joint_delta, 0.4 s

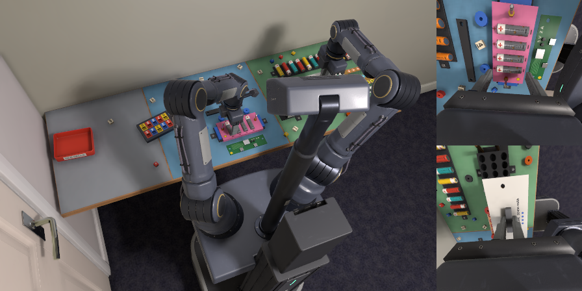R joints 45 3 31 97 -22 77 -100, 372 -382 198, 0 0 -100, -100 0 0, 13. L joints -32 38 7 104 -25 53 -34, 381 -19 59, 1 0 -100, -100 0 -1, 73. Torso joints 429. Base. Camera -326 335 1202, 47 -21 -86, -35 -94 4

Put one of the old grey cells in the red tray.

R500500500501500499500488 L495528480512496458500500 T501 B500500500
